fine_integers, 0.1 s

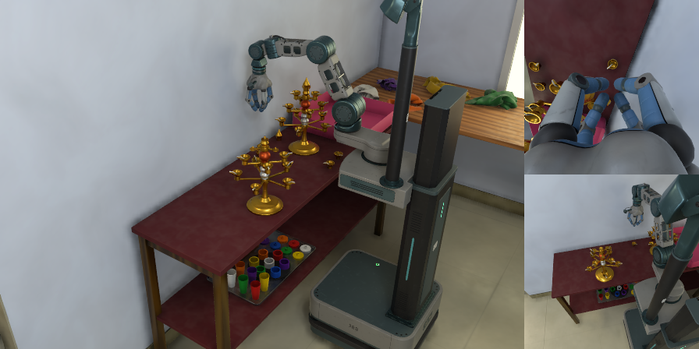R 643 37 267, -1 0 -100, 87 -50 -1, 20, tips 0 -20 158, 19 0 157, 0 20 158, -19 0 157. Base. Camera -702 1896 1273, 50 -70 -51, -81 -58 0
64291,3673,26654,-27112,-15701,79,2035,0,-1967,15772,1925,0,15748,0,1967,15758,-1937,0,15734,0,0,0

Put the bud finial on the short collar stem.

65541,2466,25642,-27219,-15660,-39,2042,0,-1953,15737,1953,0,15733,0,1981,15710,-1971,0,15717,-1,0,7
